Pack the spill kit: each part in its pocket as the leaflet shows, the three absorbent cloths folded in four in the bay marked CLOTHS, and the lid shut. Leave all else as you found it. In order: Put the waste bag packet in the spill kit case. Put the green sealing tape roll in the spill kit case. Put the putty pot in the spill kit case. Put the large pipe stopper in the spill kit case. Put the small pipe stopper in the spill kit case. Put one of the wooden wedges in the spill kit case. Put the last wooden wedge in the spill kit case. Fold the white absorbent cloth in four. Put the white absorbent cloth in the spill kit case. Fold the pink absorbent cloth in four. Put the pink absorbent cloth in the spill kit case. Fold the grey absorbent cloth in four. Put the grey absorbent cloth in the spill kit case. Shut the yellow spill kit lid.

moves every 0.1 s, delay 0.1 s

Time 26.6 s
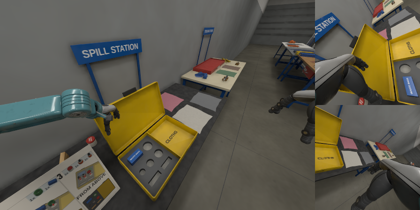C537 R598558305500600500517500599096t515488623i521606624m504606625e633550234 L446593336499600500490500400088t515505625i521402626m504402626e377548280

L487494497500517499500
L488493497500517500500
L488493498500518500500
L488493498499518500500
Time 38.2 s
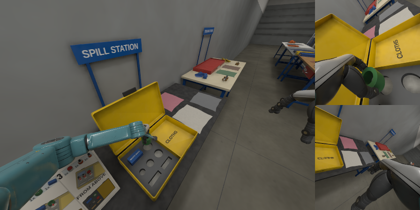C537 R598558305500600500517500599096t515488623i521606624m504606625e633549234 L483645353499600500492500400056t516489624i520418625m504419625e414585296

L501523500e505508495
L500514499
L500506499
hold
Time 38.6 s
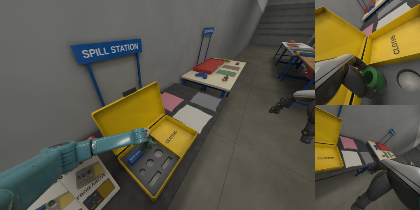C537 R598558305500600500517500599096t515488623i521606624m504606625e633549234 L483654352499600500492500400056t516489624i520418625m504419625e418589294

hold
L500500500
L499502501
L499504501
L499505500
L500506500
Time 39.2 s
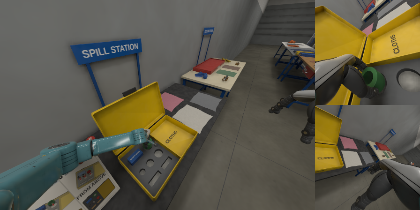C537 R598558305500600500517500599096t515488623i521606624m504606625e633550234 L483655353499600500492500400056t516489624i520418625m504419625e418590294

L500506500
L500505500
L500505500
L500505500
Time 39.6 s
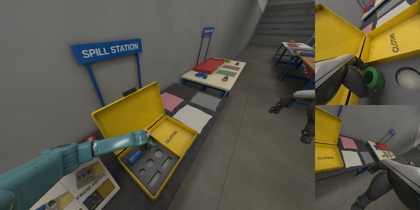C537 R598558305500600500517500599096t515488623i521606624m504606625e633550234 L483657353499600500492500400056t516489624i520418625m504419625e419591293

L500506500
L500506500t499483498i500511499m501506500
L500506500
L500505500
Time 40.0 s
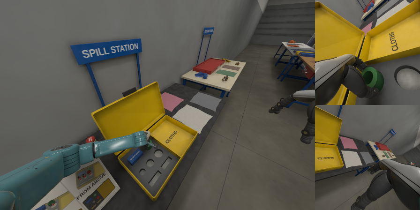C537 R598558305500600500517500599096t515488623i521606624m504606625e633550234 L483660353499600500492500400056t515489624i520418625m504419625e419592293

L500505500
L500505500
L500505500t502484498
L499504500
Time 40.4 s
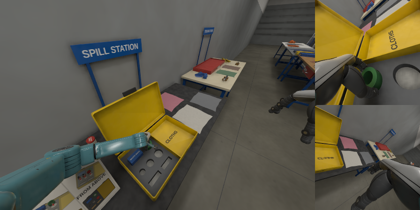C537 R598558305500600500517500599096t515488623i521606624m504606625e633549234 L483662353499600500492500400056t514489624i521418625m504418626e420593292

hold
L500500500
hold
hold
